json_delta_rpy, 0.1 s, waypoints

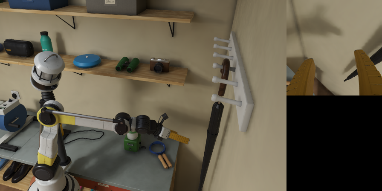R 740 249 442, 72 45 -53, 65 -69 31, 90. Camera 791 -697 1245, -24 83 -50, 96 28 0

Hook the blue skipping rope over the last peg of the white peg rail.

{"arm": {"position": {"x": -22.5, "y": 41.1, "z": -46.9}, "rotation": {"roll": -10.6, "pitch": 4.5, "yaw": 8.6}}}
